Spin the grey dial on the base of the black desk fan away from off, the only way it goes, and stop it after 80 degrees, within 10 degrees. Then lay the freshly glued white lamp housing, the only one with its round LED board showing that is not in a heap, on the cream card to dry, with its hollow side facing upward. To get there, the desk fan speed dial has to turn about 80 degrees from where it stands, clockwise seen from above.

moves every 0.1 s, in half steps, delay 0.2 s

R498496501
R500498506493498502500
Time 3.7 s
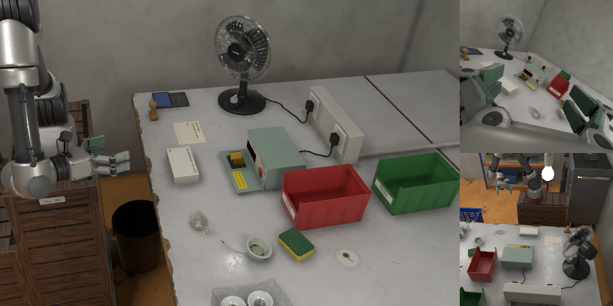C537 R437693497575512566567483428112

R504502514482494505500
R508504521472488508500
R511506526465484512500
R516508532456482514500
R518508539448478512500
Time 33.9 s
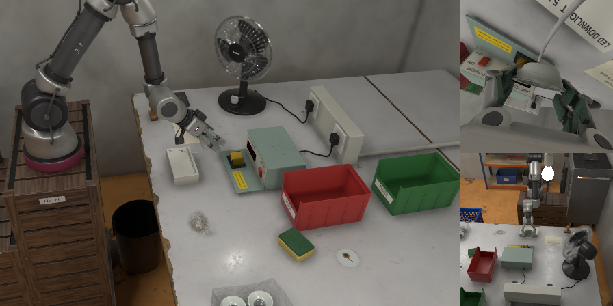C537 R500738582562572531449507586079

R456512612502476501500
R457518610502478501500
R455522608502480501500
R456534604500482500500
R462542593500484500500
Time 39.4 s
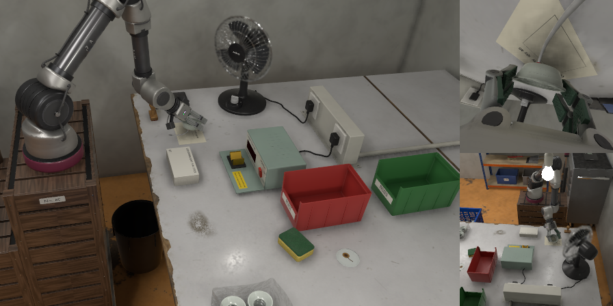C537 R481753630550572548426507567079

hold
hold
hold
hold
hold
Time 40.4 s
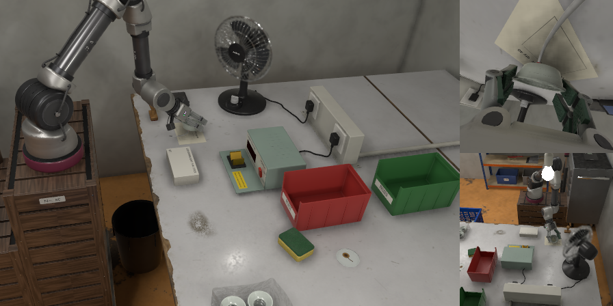C537 R482755630550572548426507567079

hold
hold
hold
R498498499
hold
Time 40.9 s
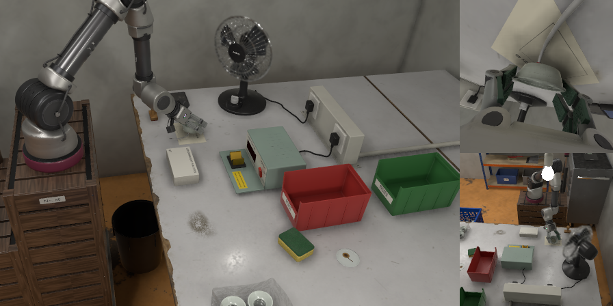C537 R482757630550572548426507567083

hold
R496494499500500500506
R493482494
R489464488
R482438482
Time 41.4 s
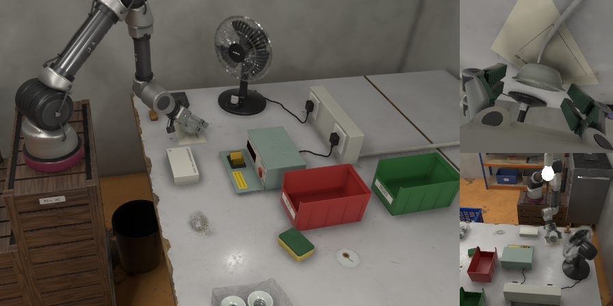C537 R481757630550572548426507567110

R475416478
R474404476
R477408479
R484426485
R488448490
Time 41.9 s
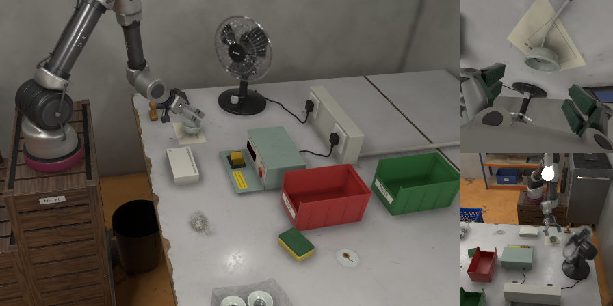C537 R477741626550572548426507567110

R493472494
hold
hold
hold
hold
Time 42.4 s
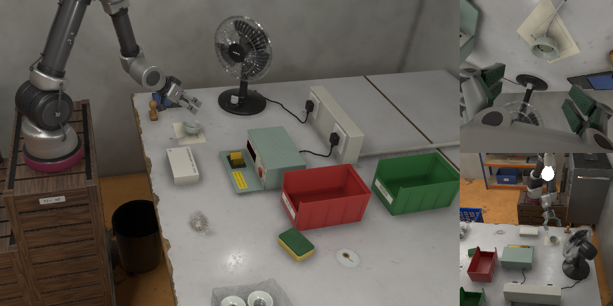C537 R475730623550572548426507567110

hold
R498496501
hold
hold
R498498499
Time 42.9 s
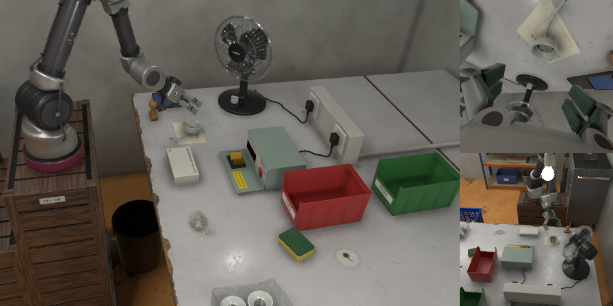C537 R475730624550572548426507567110

hold
hold
hold
hold
hold
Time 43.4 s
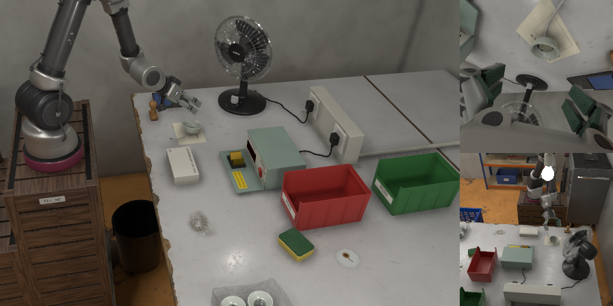C537 R474730624550572548426507567110

hold
hold
hold
hold
hold
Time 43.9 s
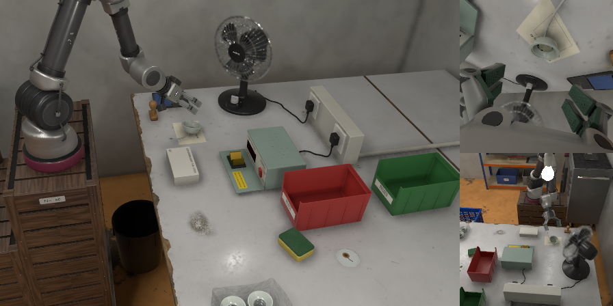C537 R474730624550572548426507567110

hold
hold
hold
hold
hold
